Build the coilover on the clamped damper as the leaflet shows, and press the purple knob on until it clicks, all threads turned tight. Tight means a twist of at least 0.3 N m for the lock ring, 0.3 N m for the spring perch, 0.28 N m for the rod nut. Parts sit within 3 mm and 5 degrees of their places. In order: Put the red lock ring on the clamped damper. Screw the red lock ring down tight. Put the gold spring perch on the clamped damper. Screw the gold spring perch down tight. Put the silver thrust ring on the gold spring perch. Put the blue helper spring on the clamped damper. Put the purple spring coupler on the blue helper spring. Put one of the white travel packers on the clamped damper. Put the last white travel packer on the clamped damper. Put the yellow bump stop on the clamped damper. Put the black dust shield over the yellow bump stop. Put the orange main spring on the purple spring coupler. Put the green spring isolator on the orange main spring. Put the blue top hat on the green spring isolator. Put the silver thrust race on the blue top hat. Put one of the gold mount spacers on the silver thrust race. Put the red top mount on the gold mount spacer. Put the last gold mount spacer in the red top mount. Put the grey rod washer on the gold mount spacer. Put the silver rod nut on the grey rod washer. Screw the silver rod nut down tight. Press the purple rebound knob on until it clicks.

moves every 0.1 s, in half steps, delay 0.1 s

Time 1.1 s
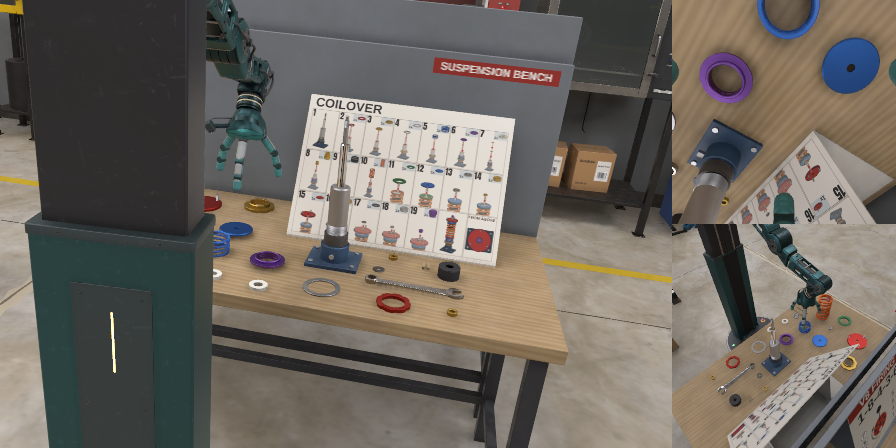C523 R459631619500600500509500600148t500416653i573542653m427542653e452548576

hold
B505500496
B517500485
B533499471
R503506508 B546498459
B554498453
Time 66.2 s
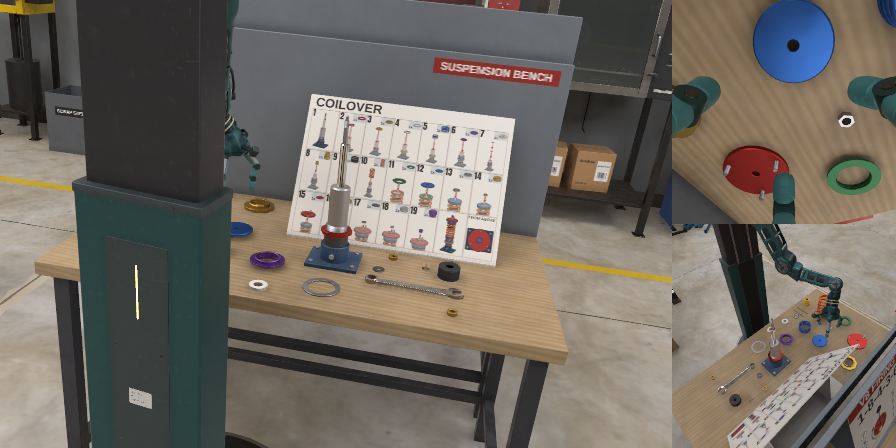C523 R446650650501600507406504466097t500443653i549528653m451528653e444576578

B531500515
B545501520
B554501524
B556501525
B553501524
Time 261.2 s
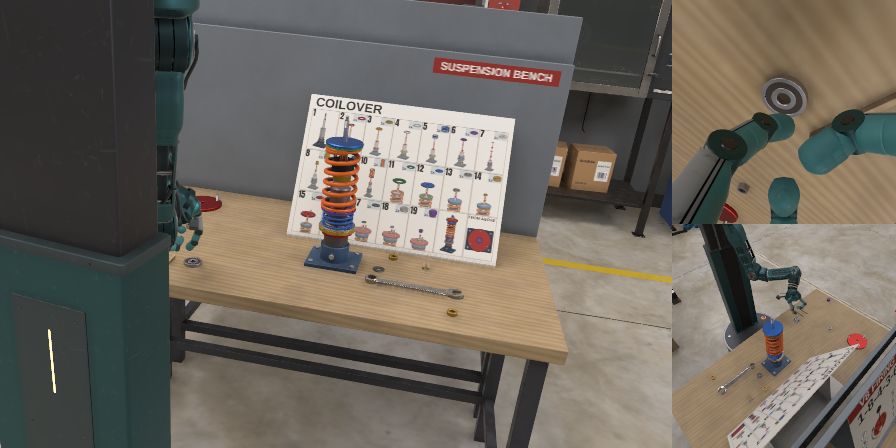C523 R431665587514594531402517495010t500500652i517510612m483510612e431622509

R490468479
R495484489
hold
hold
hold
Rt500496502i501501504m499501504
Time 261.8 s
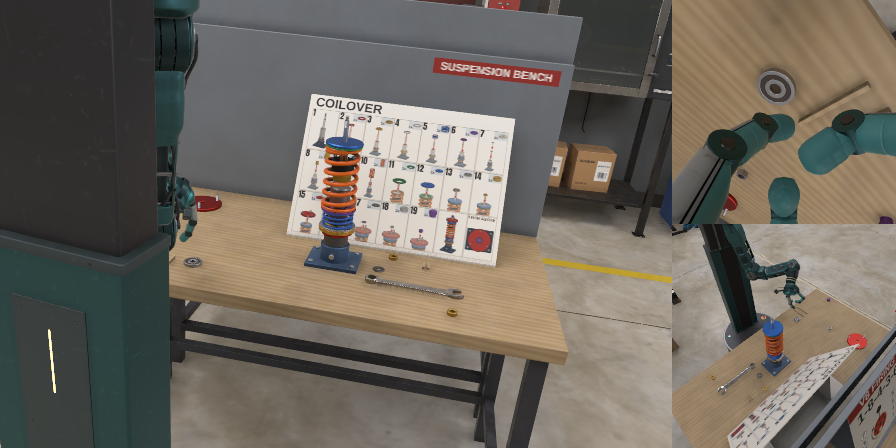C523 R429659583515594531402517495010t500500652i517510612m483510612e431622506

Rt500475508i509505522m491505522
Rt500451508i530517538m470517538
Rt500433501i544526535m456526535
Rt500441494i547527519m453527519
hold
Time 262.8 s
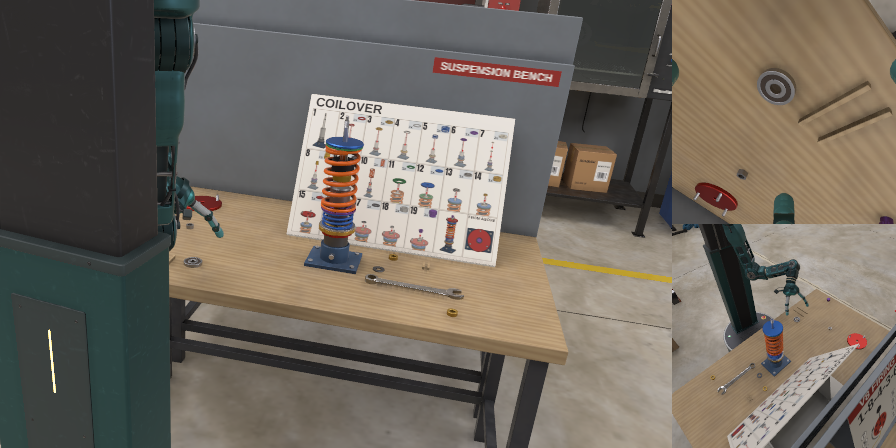C523 R429659583515594531402517495148t500416653i573542653m427542653e431622506

R509518529477510512500t500513500i490494500
R514522541466514519500t500509499i491495499m509495499
R518518542464514521500t500506499i491495499m509495499
R517510532470512517500t500504500i491495500m510495500
R512504519483508510500t500505500i490494500m510494500
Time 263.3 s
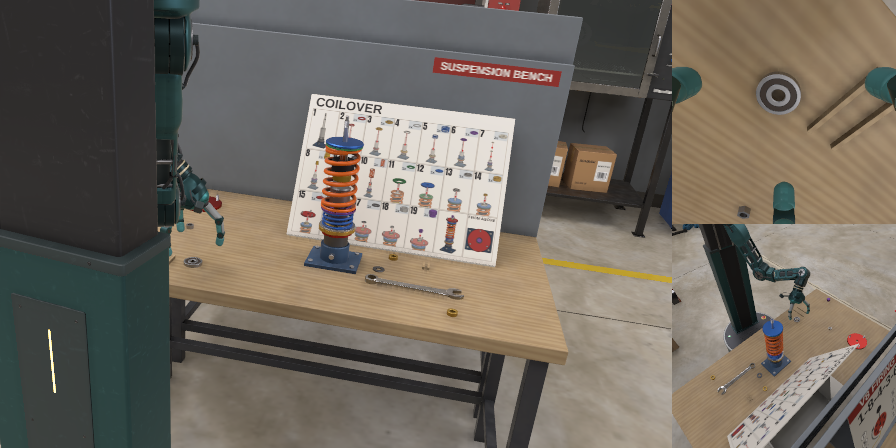C523 R432664591503600505400503503118t500432652i558533652m442533652e429617523

Rt500506500i489494500m511494500
Rt500508500i490494500m510494500
Rt500508500i490494500m510494500
Rt500508500i490494498m511494498
Rt500508500i490494494m510494494
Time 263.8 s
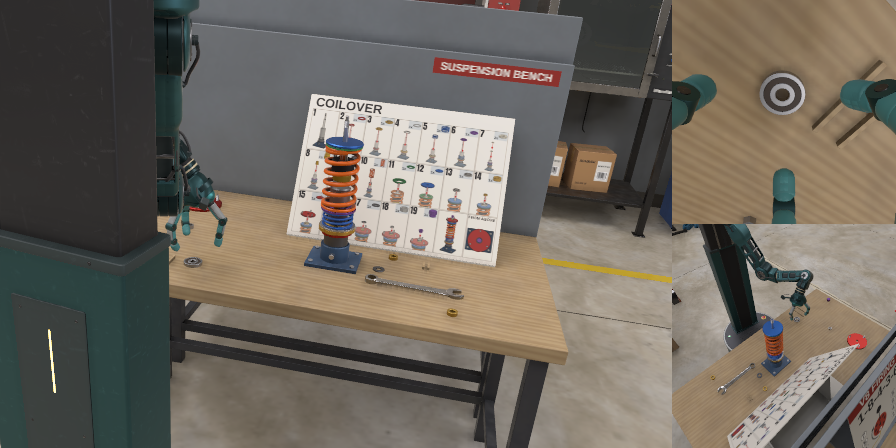C523 R433664592500600500400500505089t500442652i543525652m457525652e430614529

Rt500509500i490494489m510494489
Rt500510500i495497493m505497493
Rt500512494i496498493m504498493
Rt500512491i497499496m502499496
Rt500509490
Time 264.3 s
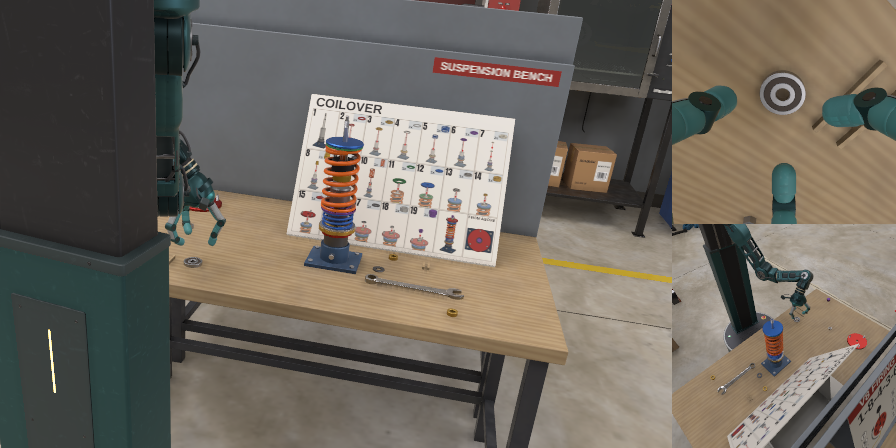C523 R433664592500600500400500505063t500455651i532519643m468518643e430614529

hold
Rt500503495
Rt500501501i497498498m503498498
R500502500t500498503i500500499m500500499
R500510500t500501499m501500500
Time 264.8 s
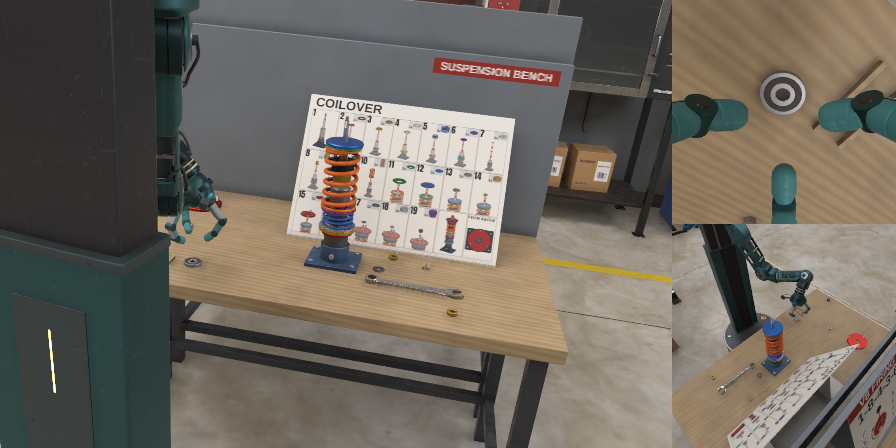C523 R433665592500600500400500505051t500465641i528516639m471517639e430614529

R500524500t500501497m499501501
R500544500
R500556500
R500558498i500500501
R498548498
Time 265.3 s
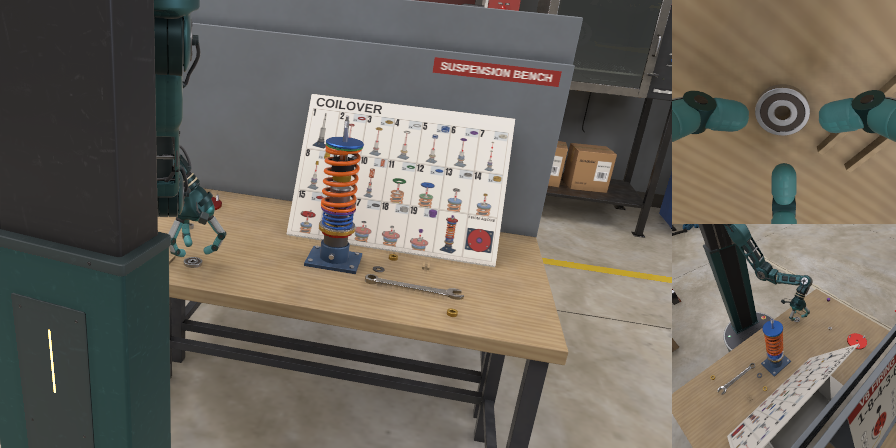C523 R433673592500600500400500505052t500465640i529517638m470517639e430614529

R500532500
R500518500
R500508500
hold
hold
R500506500t500505497i496498497m504498497
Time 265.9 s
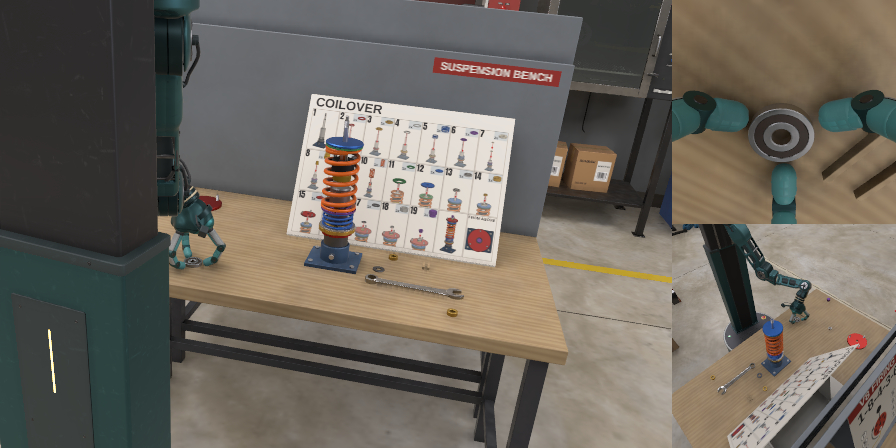C523 R433681592500600500400500505052t500466639i529517639m470517639e430614529

R500510500
Rm504498498
Ri496498500m504498500
Ri496498500m504498500
Rt500501500i496498500m504498500
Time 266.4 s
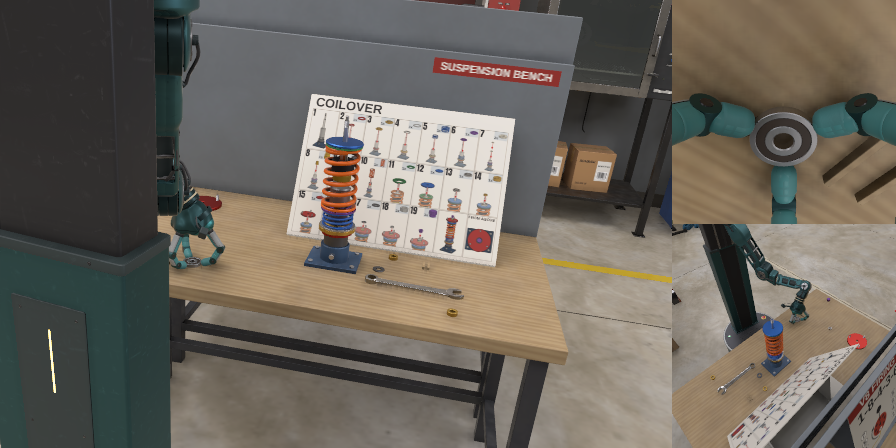C523 R432682592500600500400500505042t500470636i525514636m475515636e430614530

Rt500498501i499499499m501499499
Rt500501500i497498498m504498498
Rt500503499i494496497m506496497
Ri493496497m507496497
hold
R500494500t500503499
R502482500i495497497
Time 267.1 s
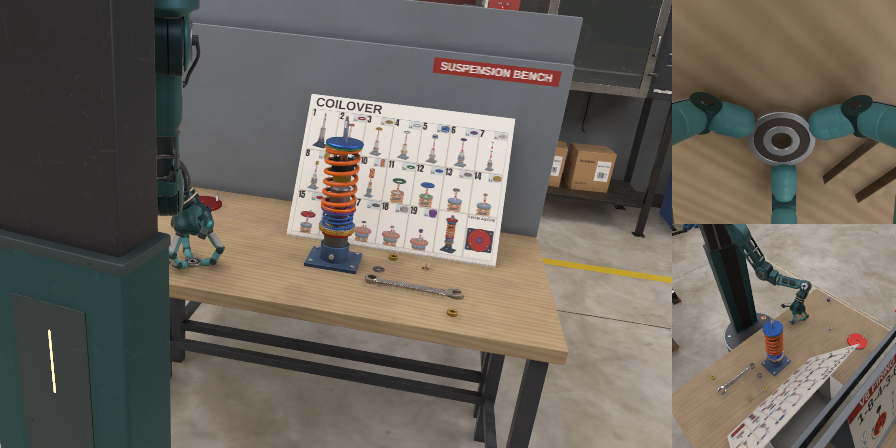C523 R433682592500600500400500505039t500470636i523513636m477514636e430614530

R505460507
R511440515m505496497
R523420532502498502500m505496497
R538410546502496504500m505496497
R551406557502496504500i495496498m505496497
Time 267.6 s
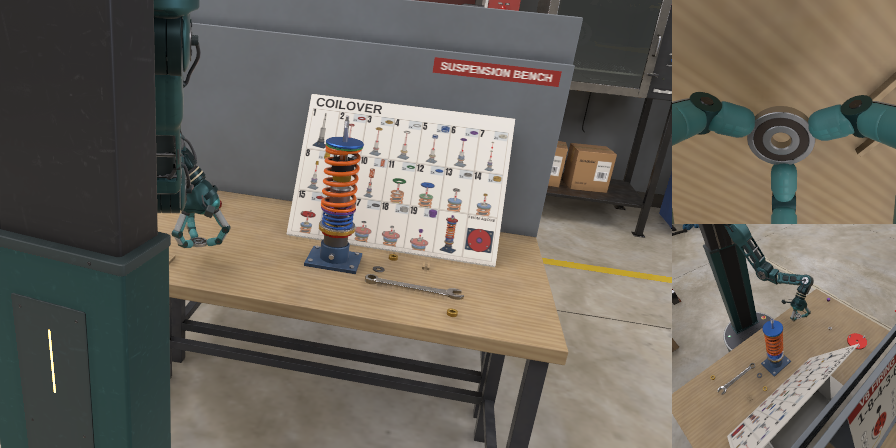C523 R436667597499600501400499504038t500470637i523513635m477513636e431613531

R557408557502494504500t500506497i493495498m507495497
R564406552502494502500
R568404544504494500500
R573402539
R575404533504496498500i494495496m507495496
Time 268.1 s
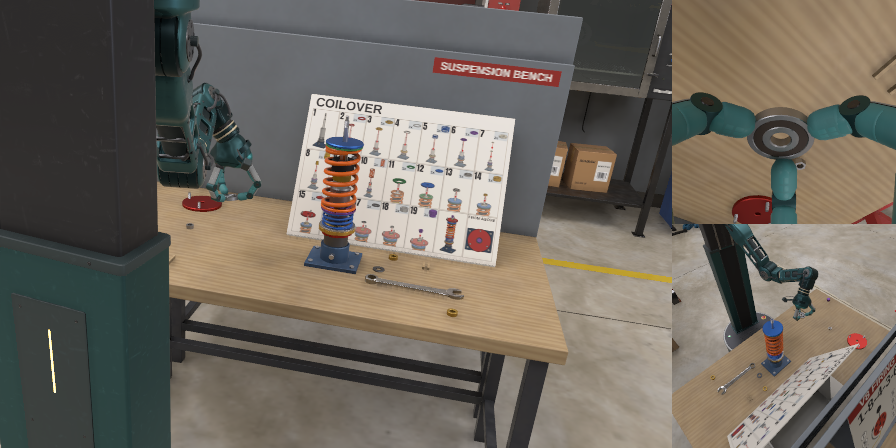C523 R453642611496600503400496499038t500471636i522513637m477513637e438604544

R578404525504494498500i494495496m507494496
R579406517504494498500i494495496m506494496
R579404511502496496500i494495496m506494496
R580404505503496494500i494495497m506494496
R582404500503496494500i494494497m506494496
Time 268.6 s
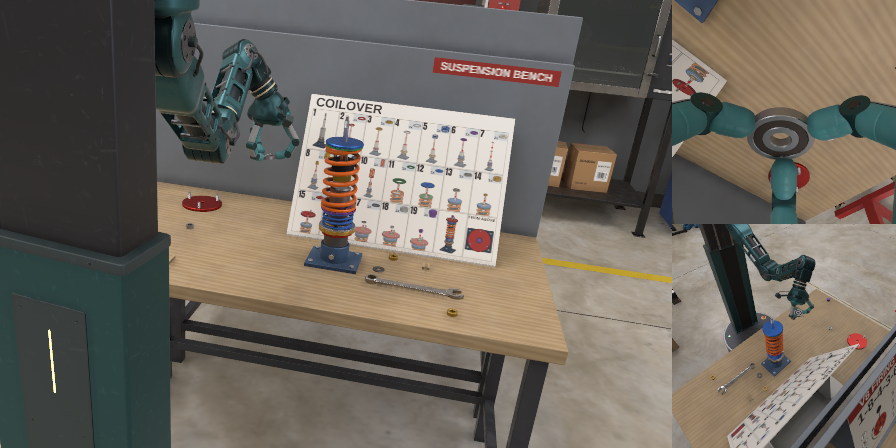C523 R474616616498600506400498494038t500471636i522513636m478513637e448593555

R581406491503496492500i494494497m506494496
R582406485503496492500i494494497m506494496
R582410481501496494500i494494496m506494496
R592422484496498496500i494494496m506494496
R597440489494500499500i494494496m506494496
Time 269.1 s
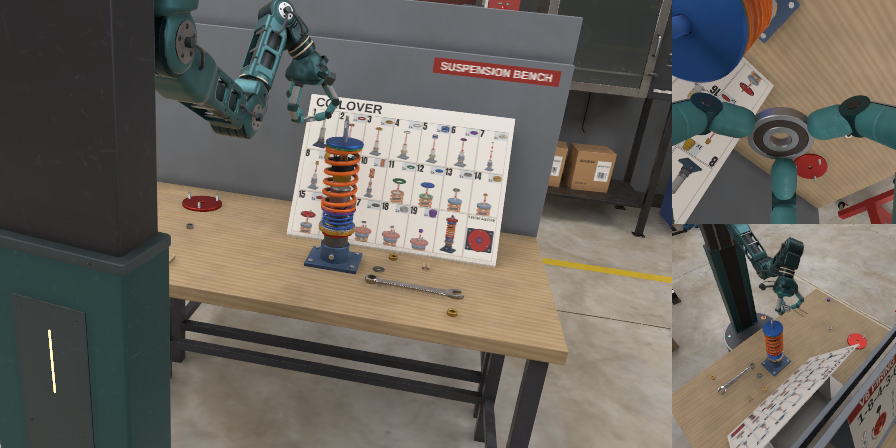C523 R496592613503600507401504491038t500471636i522513637m478513637e461581561

R595462495492502503500i494494497m506494496
R585482498491502505500i495494497m506494496
R558498499494502503500i495494496m506494495
R530504499496502502500i495494496m506494495
Ri495494496m506494495
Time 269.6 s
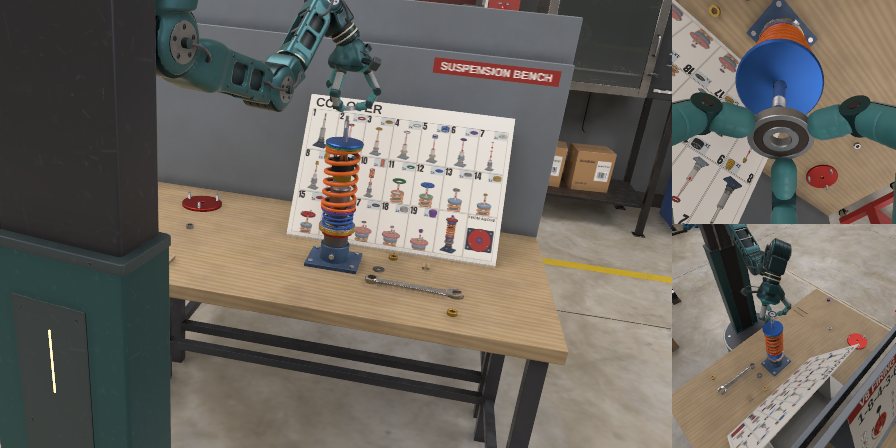C523 R517585612500600500400500492038t500471636i522513636m477513637e475566562

R500500500i495494497m506494496
Ri495494497m506493496
Ri495494497m506493496
Ri495494497m506493496
R500506500i495494497m506493495
